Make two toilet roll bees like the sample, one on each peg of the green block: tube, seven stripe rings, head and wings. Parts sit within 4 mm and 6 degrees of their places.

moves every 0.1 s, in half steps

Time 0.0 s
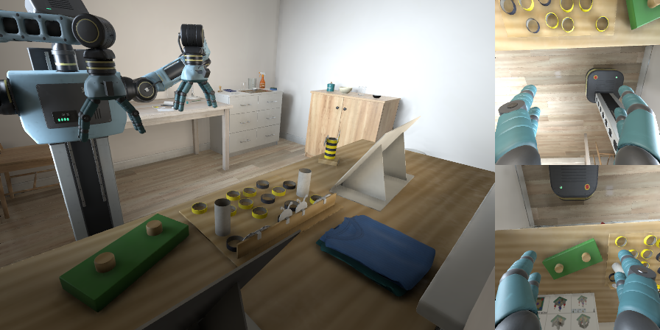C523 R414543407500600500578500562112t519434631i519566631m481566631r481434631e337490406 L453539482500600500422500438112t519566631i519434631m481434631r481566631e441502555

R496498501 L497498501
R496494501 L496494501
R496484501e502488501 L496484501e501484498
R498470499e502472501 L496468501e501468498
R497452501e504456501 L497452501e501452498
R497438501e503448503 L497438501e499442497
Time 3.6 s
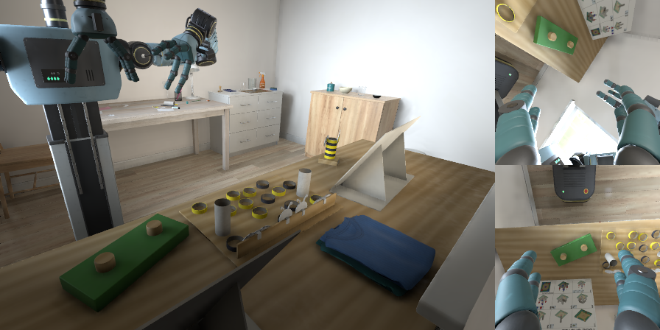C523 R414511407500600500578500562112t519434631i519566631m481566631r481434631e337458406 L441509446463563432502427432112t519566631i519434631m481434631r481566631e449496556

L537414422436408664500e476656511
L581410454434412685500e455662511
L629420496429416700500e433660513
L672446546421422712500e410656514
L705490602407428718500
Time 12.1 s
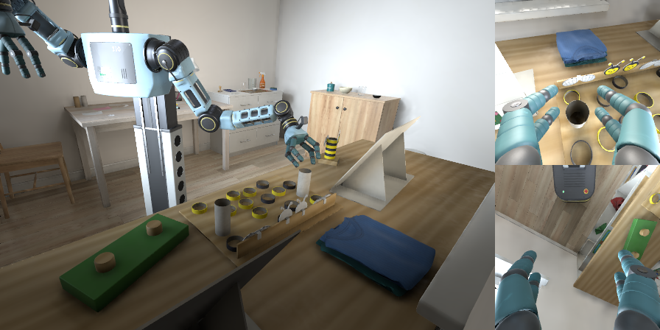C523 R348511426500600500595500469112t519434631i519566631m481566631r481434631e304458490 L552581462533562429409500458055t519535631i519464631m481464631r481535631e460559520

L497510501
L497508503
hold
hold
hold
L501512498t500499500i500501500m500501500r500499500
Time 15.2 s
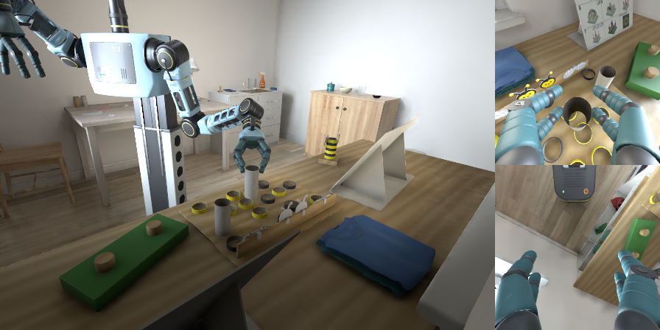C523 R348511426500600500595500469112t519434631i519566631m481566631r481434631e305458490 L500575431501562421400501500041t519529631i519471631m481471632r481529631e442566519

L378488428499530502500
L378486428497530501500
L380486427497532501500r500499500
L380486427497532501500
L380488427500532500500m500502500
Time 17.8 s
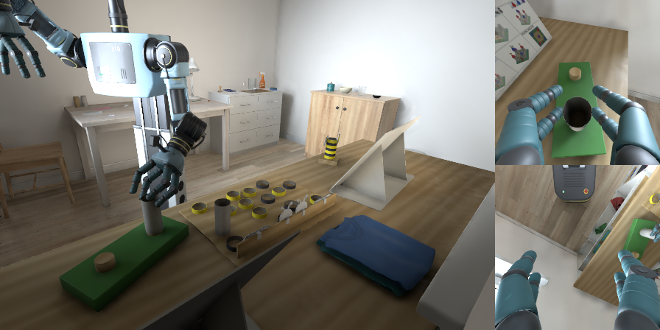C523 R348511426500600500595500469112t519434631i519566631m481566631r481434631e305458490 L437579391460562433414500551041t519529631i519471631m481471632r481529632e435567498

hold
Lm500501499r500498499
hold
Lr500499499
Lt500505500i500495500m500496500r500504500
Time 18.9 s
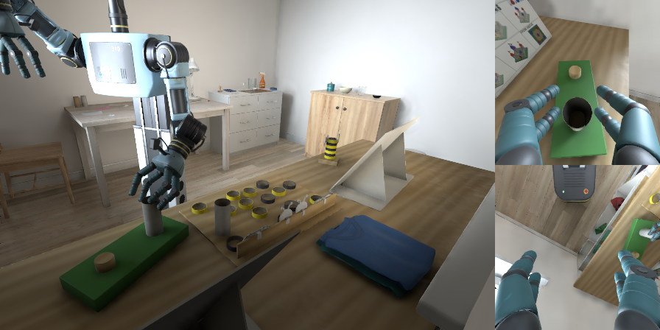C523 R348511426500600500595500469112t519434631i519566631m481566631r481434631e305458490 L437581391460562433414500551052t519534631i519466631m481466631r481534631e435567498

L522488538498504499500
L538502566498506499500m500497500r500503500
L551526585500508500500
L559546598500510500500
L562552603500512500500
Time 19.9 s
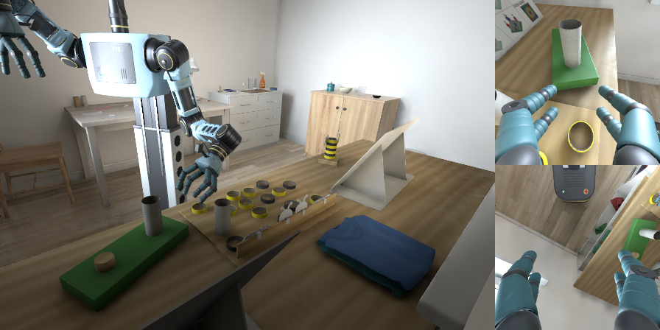C523 R348511426500600500595500469112t519434631i519566631m481566631r481434631e305458490 L458595425452561437421501561058t519537631i519463631m481463631r481537631e440565523

L529546549502506501500
L513532525
hold
hold
L497498501
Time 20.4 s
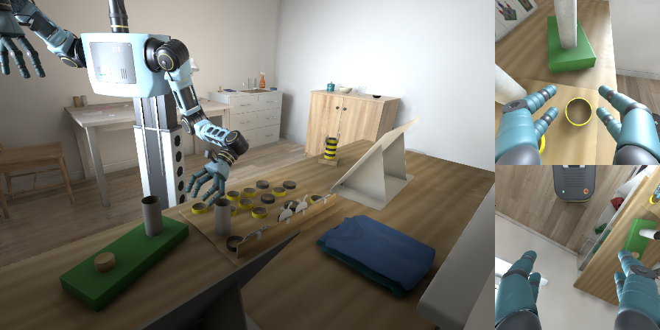C523 R348511426500600500595500469112t519434631i519566631m481566631r481434631e305458490 L462602432450561439423500563058t519537631i519463631m481463631r481537631e441564525

hold
hold
L494512498t500498500i500504500m500504500r500496500
L489526496t500494499i500509499m500509499r500491499
L487536496t500498500i500503500m500503500r500497500
L489536496t500501500i500498500m500498500r500502500
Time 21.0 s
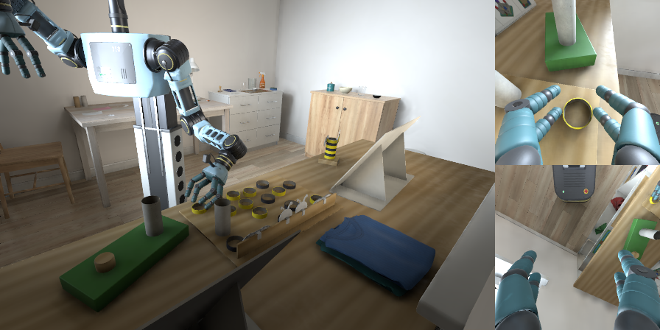C523 R348511426500600500595500469112t519434631i519566631m481566631r481434631e305458490 L460606431450561439423500563050t519534631i519468631m481468631r481532631e441565525

L494524498
hold
hold
Lt500496500i500503500m500504500r500496500
Li500506500m500506500r500494500
Li500503500m500504500r500497500
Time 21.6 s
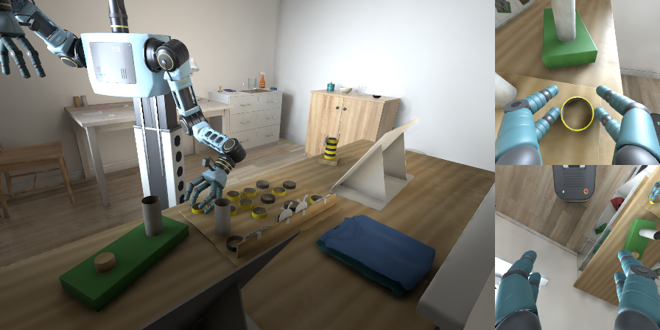C523 R348511426500600500595500469112t519434631i519566631m481566631r481434631e305458490 L460608431450561439423500563050t519533631i519467631m481467631r481533631e440565524

Lt500497499i500505499m500505499r500495499
L498494499t500499500i500500499m500501500r500499500
L494476492i500499500
L487452481t500501500
L473428460
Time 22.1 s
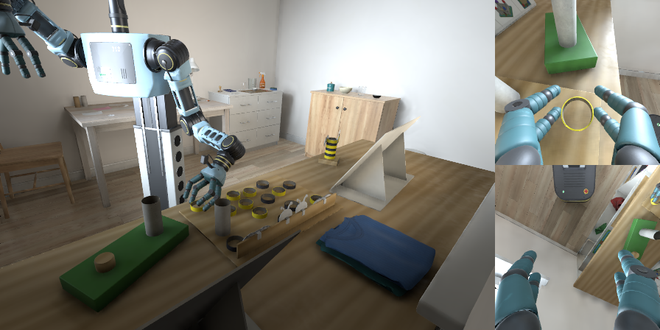C523 R348511426500600500595500469112t519434631i519566631m481566631r481434631e305458490 L459604428450562439422500563047t519532631i519468631m481468631r481532631e440565524

L460414439
L451406424
L449404417
L449404417e508508429
L449404417
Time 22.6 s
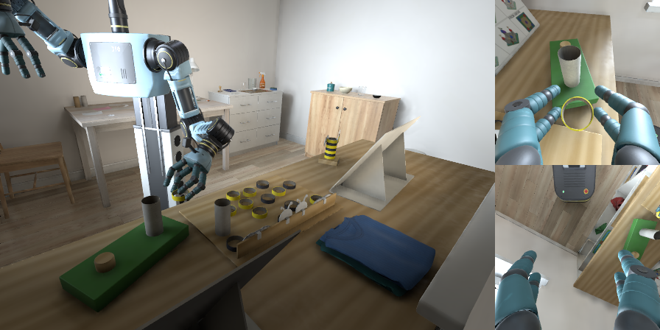C523 R348511426500600500595500469112t519434631i519566631m481566631r481434631e305458490 L450587414450562439422500563048t519532631i519468631m481468631r481532631e443566514

L448404419
L448406419
L449424417
L450448419
L464490442
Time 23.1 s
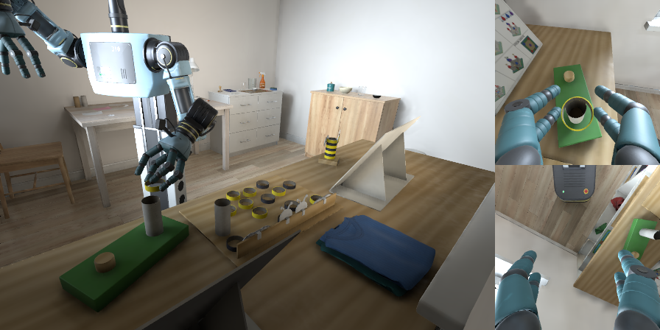C523 R348511426500600500595500469112t519434631i519566631m481566631r481434631e305458490 L438569394450562439423500563048t519532631i519468631m481468631r481532631e445566496

L478522470r500498499
L492530493
L497520501
L499506504m500502500r500499500
hold
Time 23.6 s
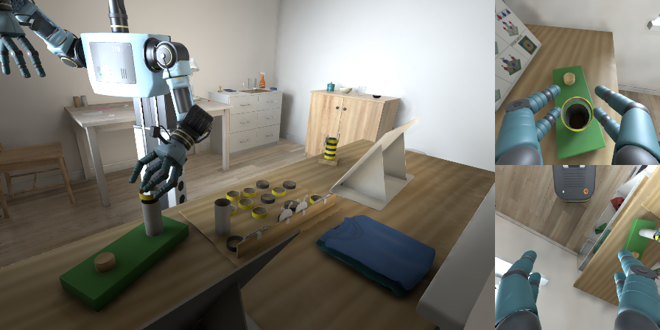C523 R348510426500600500595500469112t519434631i519566631m481566631r481434631e304458490 L437573391450561439422500563048t519532631i519468631m481468631r481532631e443566494

hold
hold
L499508502
L499518502
L499528502
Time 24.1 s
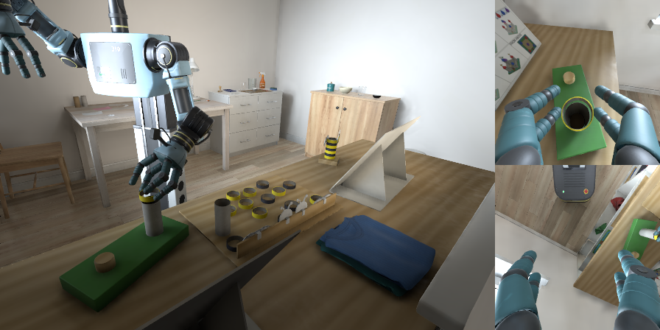C523 R348511426500600500595500469112t519434631i519566631m481566631r481434631e305458490 L437575391450561439423500563048t519532631i519468631m481468631r481532631e443566494

L497534501
L497552501
L497570501
L499590502
L499598504m500501501r500498501
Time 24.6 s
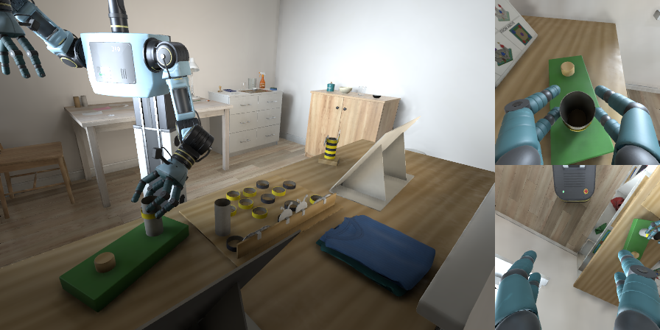C523 R348511426500600500595500469112t519434631i519566631m481566631r481434631e305458490 L437589391450561439423500563048t519532631i519468631m481468631r481532631e441566497

L501590504
L501570504t500504500i500496500m500497500r500502501
L501540503m500496500r500503500
Li500497500r500504499
hold
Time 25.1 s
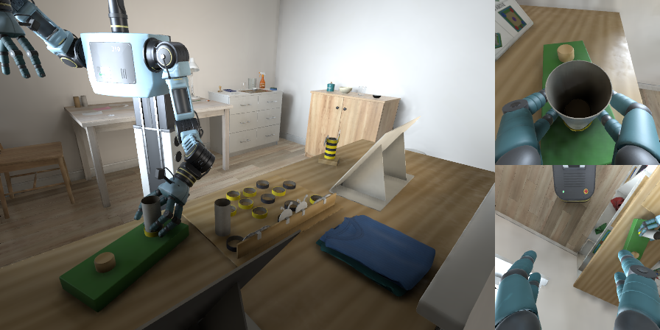C523 R348511426500600500595500469112t519434631i519566631m481566631r481434631e305458490 L437601391450561439423500563054t519535631i519465631m481465632r481535631e440567498

Lm500499499
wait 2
L510478516500498500500t500502500i500498500m500498500r500502500
L525462533500494500500
L552466560500488500500
L575484582500482500500e497502570
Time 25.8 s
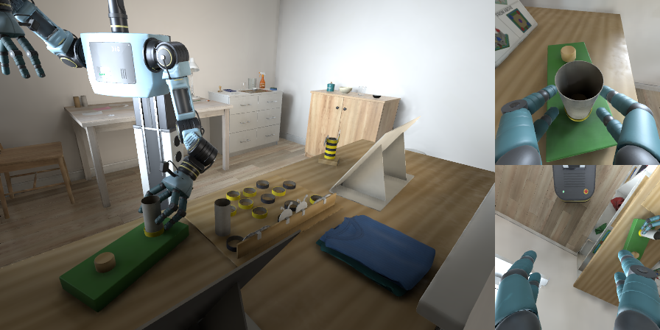C523 R348511426500600500595500469112t519434631i519566631m481566631r481434631e305458490 L441596395452562437421500561058t519537631i519463631m481463631r481537631e441567502

L592504594500476500500
L599512598500472500500
L602514597500470500500
L604512596500470500500
L607508592501470498500
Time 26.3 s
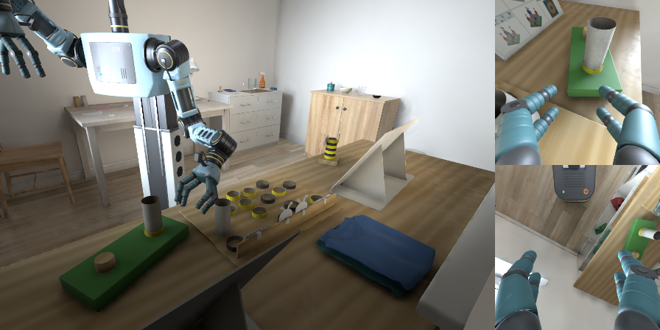C523 R348511426500600500595500469112t519434631i519566631m481566631r481434631e305458490 L461598415465561429410500544058t519537631i519463631m481463631r481537631e439566518

L610504589501470498500
L614500586501470498500
L614496584500470500500
L617492581500470500500
L618488577500470500500
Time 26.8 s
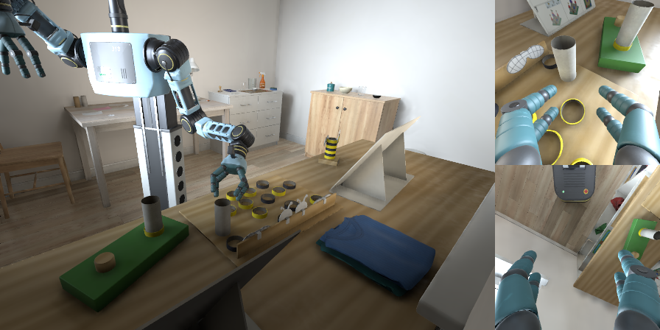C523 R348511426500600500595500469112t519434631i519566631m481566631r481434631e305458490 L486598433481562424403500524058t519537631i519463631m481463631r481537631e441563528

L620486571498470499500
L621486567500472500500
L621490563501472498500
L614500559501472498500
L582522545501478498500
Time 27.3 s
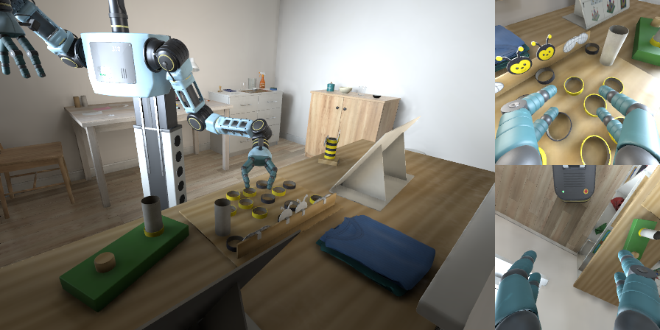C523 R348511426500600500595500469112t519434631i519566631m481566631r481434631e305458490 L512596447497561421400500504058t519537631i519463631m481463631r481537631e448561530

L548538528
L517536512
L505520504
hold
hold
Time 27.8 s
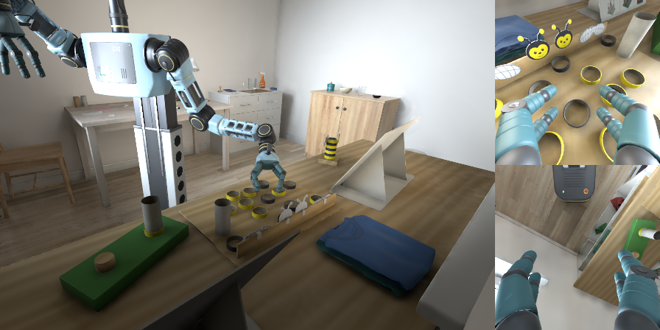C523 R348511426500600500595500469112t519434631i519566631m481566631r481434631e304458490 L518602450501562421400500498058t519537631i519463631m481463631r481537631e450561529

hold
L500512500t500499500i500502500m500502500r500498500
L499526496t500495500i500507500m500507500r500493500
L500536494t500499500i500501500m500501500r500499500
L500534494
L501524498
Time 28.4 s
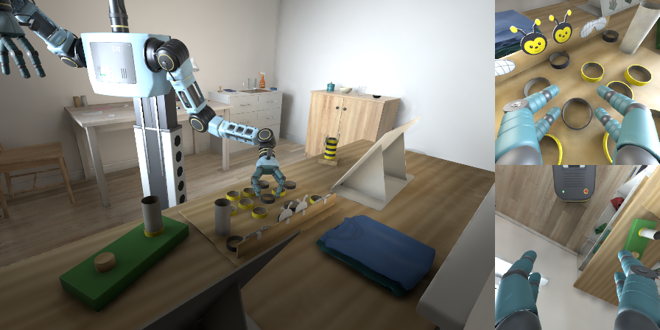C523 R348511426500600500595500469112t519434631i519566631m481566631r481434631e305458490 L518607449501562421400500499054t519535631i519466631m481465631r481535631e450561527

hold
hold
Lt500496500i500504500m500504500r500496500
Li500506500m500506500r500494500
Li500503500m500503500r500496500
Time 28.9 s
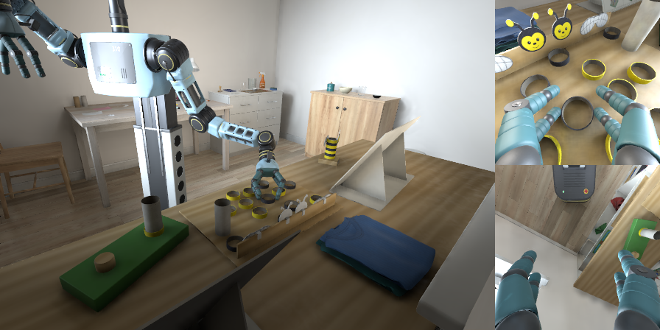C523 R348511426500600500595500469112t519434631i519566631m481566631r481434631e304458490 L518608449501562421400500498048t519533631i519468631m481468631r481533631e450561526

Lt500497500i500505500m500505500r500495500
L497496501t500499500i500499500m500501500r500499500
L487480494500502500500i500499500
L474462483500506500500
L446450464500512500500
L422448448498520499500
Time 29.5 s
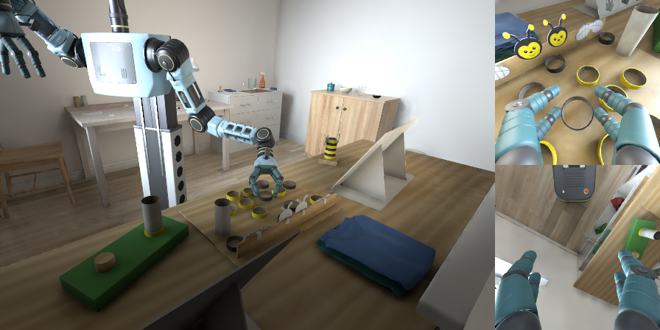C523 R348511426500600500595500469112t519434631i519566631m481566631r481434631e305458490 L515604446499562422400501501047t519531631i519468631m481468631r481532631e449561527

L405450437497524501500
L399450433497526501500e483510488
L398450430499526502500
L398450430500526500500
L398450430500526500500
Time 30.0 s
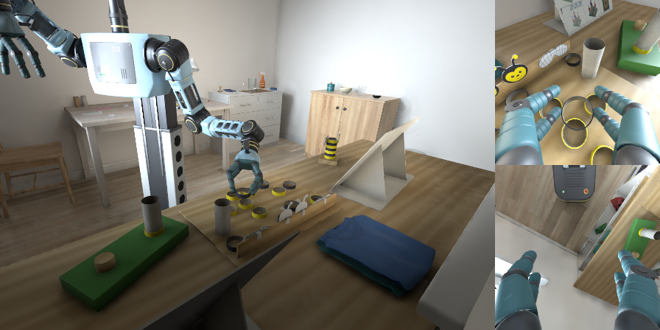C523 R348511426500600500595500469112t519434631i519566631m481566631r481434631e305458490 L496595433487562422401500517047t519531631i519468631m481468631r481532631e445563526

L398450430499526502500m500501499
L398450430497526501500r500498500
L398450430497526501500
L398450430498526499500
L398448430500526500500m500502500
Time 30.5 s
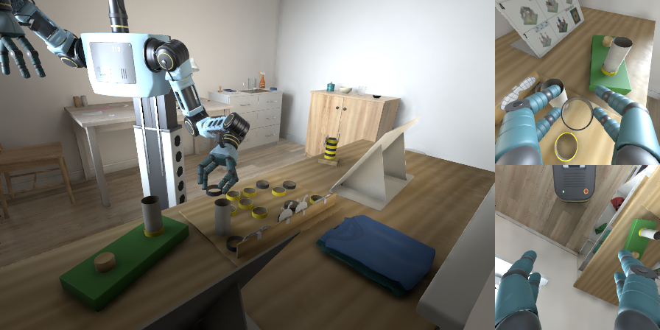C523 R348511426500600500595500469112t519434631i519566631m481566631r481434631e305458490 L475585418473562426406500534047t519531631i519468631m481468631r481532631e446565519

L398450430500526500500
L398450430499526502500
L398450430499526502500
L398450432499526502500
L398454432498526499500
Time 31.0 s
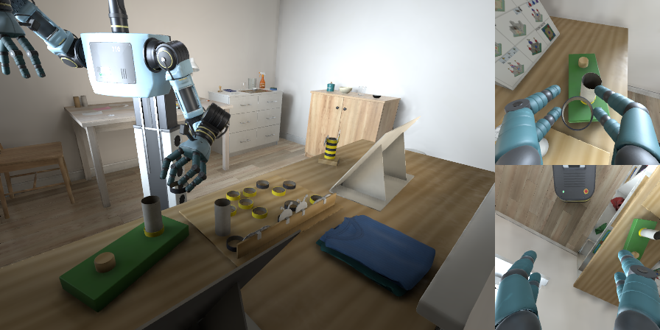C523 R348511426500600500595500469112t519434631i519566631m481566631r481434631e305458490 L451574401459562433415500553047t519531631i519468631m481468631r481532631e450565506

L405464437498524499500m500502501
L429492453498518499500
L456518472499512502500
L482524490
L494516498
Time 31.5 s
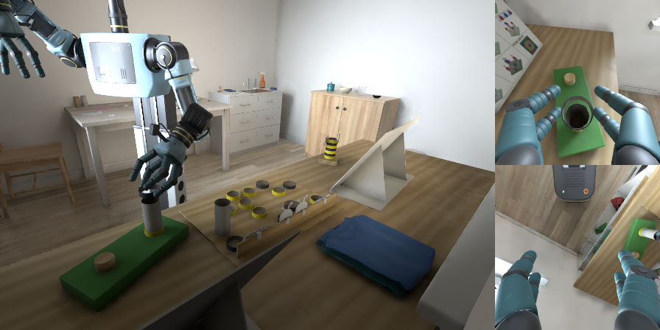C523 R348511426500600500595500469112t519434631i519566631m481566631r481434631e304458490 L437573391451562439422500563047t519531631i519468631m481468632r481532631e449564496

hold
Lm500502499
hold
hold
Lm500501499
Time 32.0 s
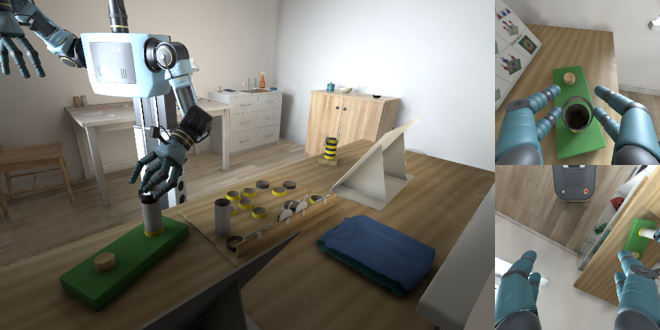C523 R348511426500600500595500469112t519434631i519566631m481566631r481434631e304458490 L437573391450562439422500563047t519531631i519468631m481469631r481532631e449564496

L499504504
L499514504
L499528504m500501500
L499540502
L501560503
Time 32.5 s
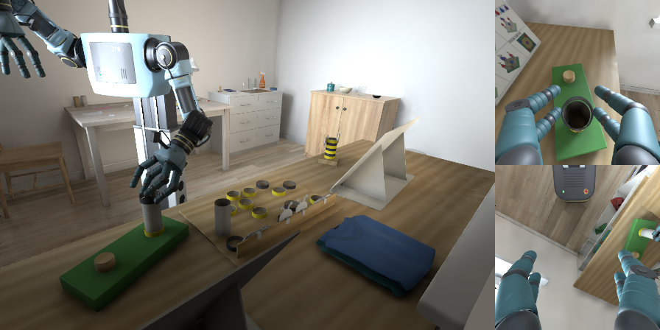C523 R348511426500600500595500469112t519434631i519566631m481566631r481434631e305458490 L437576391450561439422500563047t519531631i519468631m481468631r481532631e448565497

L499586502
L499598504
L499592504
L499566504t500504500i500496500m500497500r500503499
L499536504m500496500r500504499
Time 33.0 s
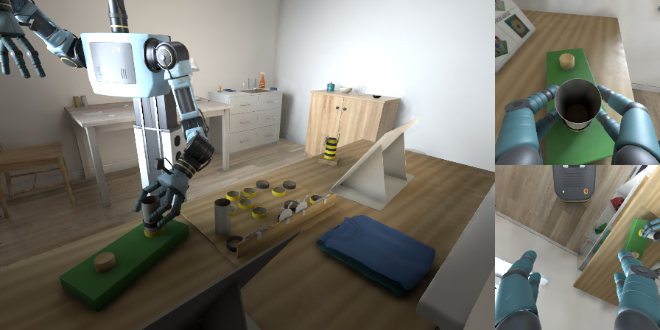C523 R348511426500600500595500469112t519434631i519566631m481566631r481434631e305458490 L437595391450561439422500563048t519532631i519468631m481468631r481532631e446566499

Lm500496501r500504500
Lm500498500
Lm500499500
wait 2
L507474511t500502500i500498500m500498500r500501500
L516448522
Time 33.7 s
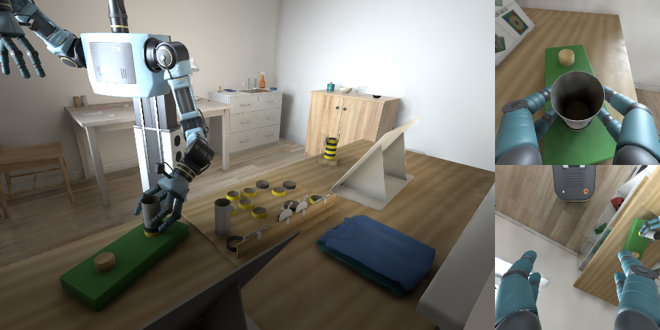C523 R348511426500600500595500469112t519434631i519566631m481566631r481434631e305458490 L437596392450562439422500563055t519536631i519464631m481464631r481536631e446566500

L530418537e516498522
L541404551500498500500r500501500
L558406562500492500500
L573422573500486500500
L588456580500482500500
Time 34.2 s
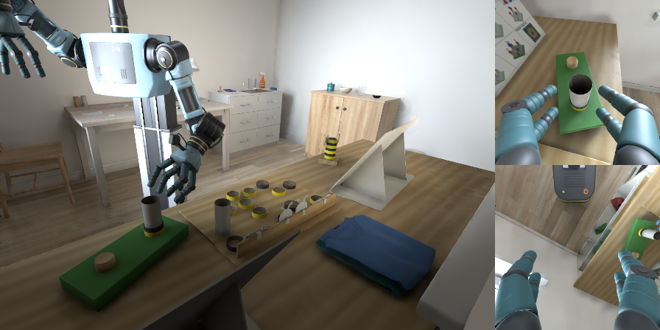C523 R348511426500600500595500469112t519434631i519566631m481566631r481434631e305458490 L447579402453562437420500560058t519537631i519463631m481463631r481537631e450565507

L596492582500476500500
L599528579500474500500
L596552574500472500500
L596568570500470500500
L592576567500470500500
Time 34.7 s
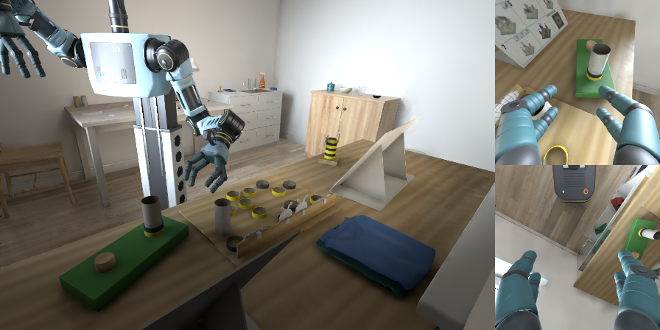C523 R348511426500600500595500469112t519434631i519566631m481566631r481434631e305458490 L468584417465561429410500544058t519537631i519463631m481463631r481537631e448564521

L591580564500470500500
L585578562500472500500
L566570550501478498500
L544558535501484498500
L520538517
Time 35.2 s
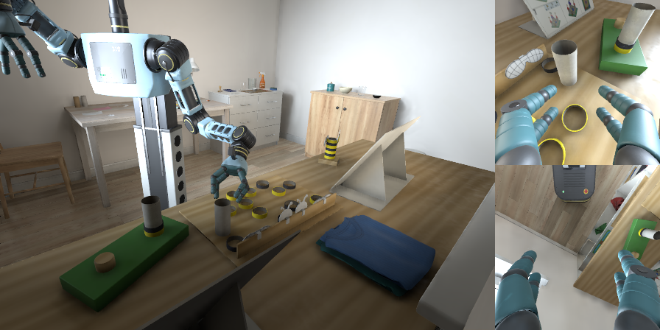C523 R348511426500600500595500469112t519434631i519566631m481566631r481434631e305458490 L484599429478561424404500527058t519537631i519463631m481463631r481537631e444564526

hold
hold
hold
hold
L498512499t500497500i500504500m500504500r500496500
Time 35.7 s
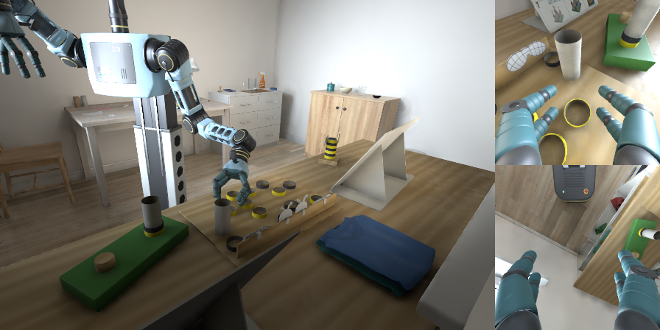C523 R348511426500600500595500469112t519434631i519566631m481566631r481434631e305458490 L485602429480561424403500526058t519537631i519463631m481463631r481537631e443564526

L497526497t500494500i500509499m500509499r500491499
L497536495t500499500i500501500m500501500r500499500
L498534493i500498500
L497522495
L498510499
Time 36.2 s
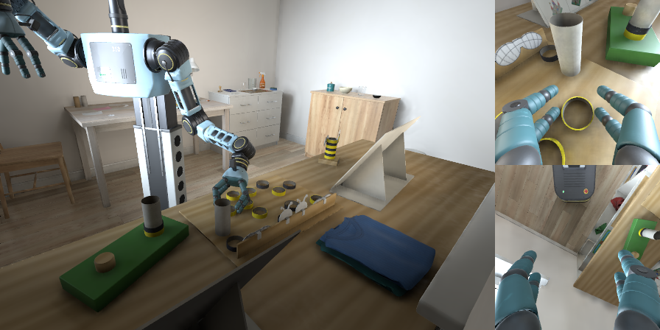C523 R348511426500600500595500469112t519434631i519566631m481566631r481434631e305458490 L485608428480561424403500526054t519535631i519465631m481465631r481535631e443564524

hold
Li500501500m500501500r500499500
Lt500496500i500506500m500506500r500494500
Li500504500m500504500r500497500
Lt500496500i500505500m500505500r500495500
L497494501t500494499i500509498m500510498r500490498
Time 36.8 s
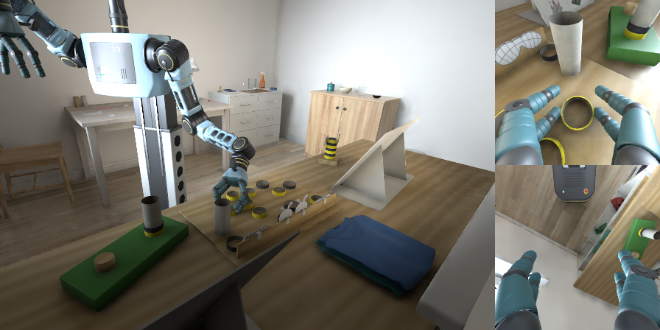C523 R348511426500600500595500469112t519434631i519566631m481566631r481434631e305458490 L485608428480561424403500526047t519532631i519469631m481468631r481532631e443564524

L497472501t500500501i500499500m500501500r500499500
L494446498500502500500t500502500i500497500m500499500r500501500
L484412491500504500500
L469392480500508500500t500501500
L450390465500512500500e514500488
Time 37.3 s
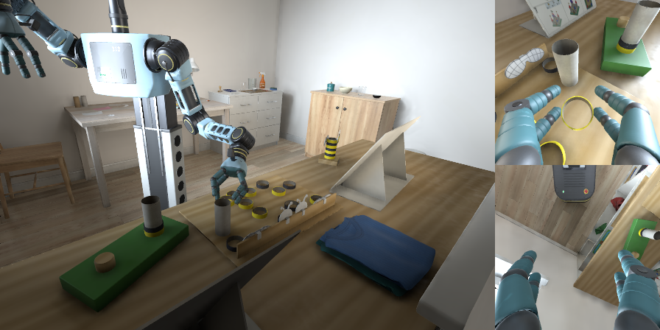C523 R348511426500600500595500469112t519434631i519566631m481566631r481434631e305458490 L483596426479562424404500527047t519532631i519468631m481468631r481532631e444564526

L433400452500518500500
L417420438499522502500
L405436428497524501500
L400450425497526501500
L396458423498526499500
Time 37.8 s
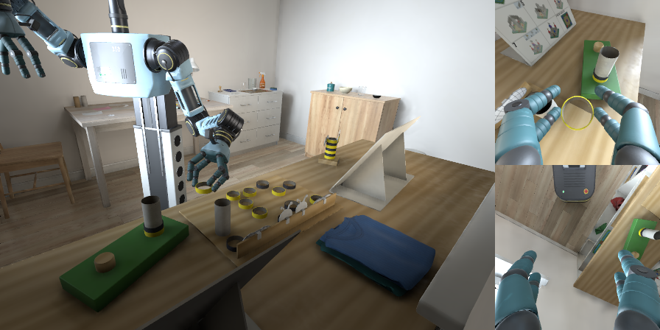C523 R348511426500600500595500469112t519434631i519566631m481566631r481434631e305458490 L466580413468562428409500541047t519532631i519468631m481468631r481532631e448565518

L396462423500528500500
L394464423500528500500
L396464423499528502500
L401466427499526502500
L422482442498520499500
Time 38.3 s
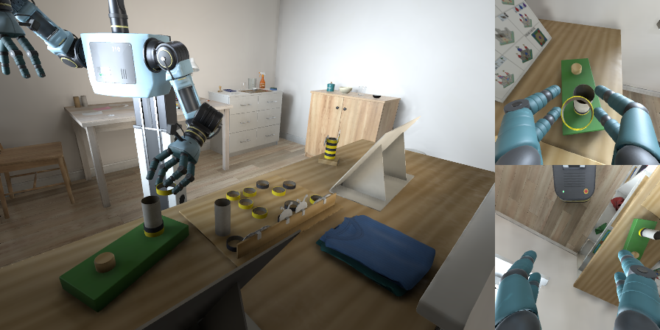C523 R348511426500600500595500469112t519434631i519566631m481566631r481434631e305458490 L446573398456562435417500556047t519532631i519468631m481468631r481532631e451565501

L447500462498514499500
L472510483
hold
hold
hold
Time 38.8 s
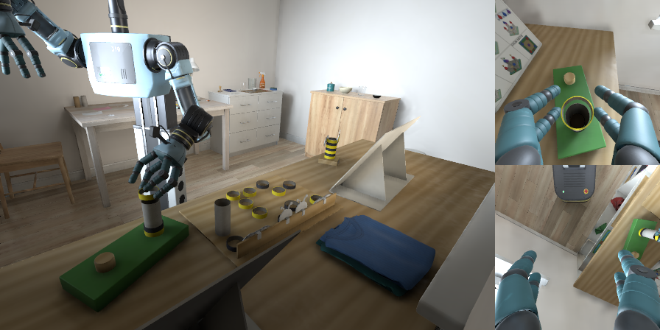C523 R348510426500600500595500469112t519434631i519566631m481566631r481434631e304458490 L437573391451562439422500563047t519532631i519468631m481468631r481532631e450564496

hold
L499510502
L499520504
L499532504
L499540504
